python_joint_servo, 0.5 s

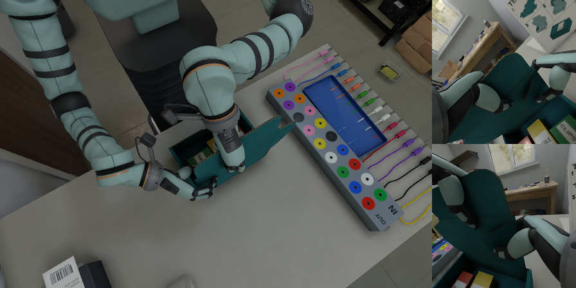R joints 23 19 -7 99 80 -70 54, 509 -89 166, -5 86 -51, 100 6 0, 15, tips 12 25 104, 18 52 104, 3 53 105. L joints 70 12 -49 85 73 -124 112, 512 -48 214, -5 -1 -100, -100 -6 5, 4, tips 13 -31 104, 18 -48 106, 3 -48 105. Torso joints 344. Base. Camera 621 -132 697, -30 16 -94, 48 88 0
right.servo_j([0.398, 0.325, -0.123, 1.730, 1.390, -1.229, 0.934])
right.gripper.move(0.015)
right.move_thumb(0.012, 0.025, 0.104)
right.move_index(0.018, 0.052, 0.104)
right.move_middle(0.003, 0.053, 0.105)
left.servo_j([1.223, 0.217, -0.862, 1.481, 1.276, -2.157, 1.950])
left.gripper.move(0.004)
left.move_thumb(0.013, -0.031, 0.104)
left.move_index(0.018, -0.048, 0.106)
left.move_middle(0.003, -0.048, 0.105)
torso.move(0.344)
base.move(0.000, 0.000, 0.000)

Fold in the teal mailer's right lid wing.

right.servo_j([0.396, 0.325, -0.123, 1.737, 1.389, -1.230, 0.938])
right.gripper.move(0.000)
right.move_thumb(0.014, 0.038, 0.100)
right.move_index(0.017, 0.041, 0.101)
right.move_middle(0.004, 0.044, 0.102)
left.servo_j([1.223, 0.217, -0.863, 1.486, 1.278, -2.164, 1.957])
left.move_thumb(0.012, -0.031, 0.105)
